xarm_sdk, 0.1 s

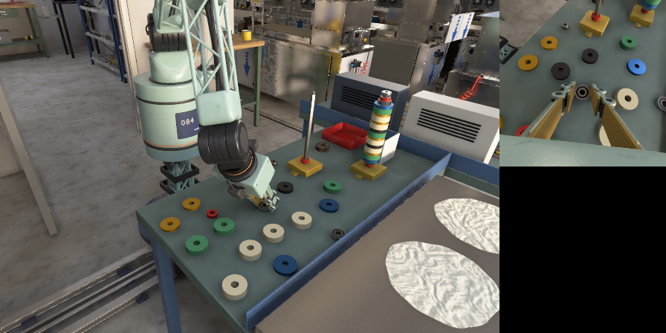R 722 -126 30, -18 55 -82, 95 31 0, 38. Camera 1252 -669 609, -63 58 -52, 67 75 2
arm.set_servo_cartesian([721.9, -125.5, 30.1, -180.0, -35.3, 107.8])
arm.set_gripper_position(186)

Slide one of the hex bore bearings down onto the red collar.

arm.set_servo_cartesian([721.4, -124.4, 37.0, -180.0, -35.3, 107.8])
arm.set_gripper_position(143)
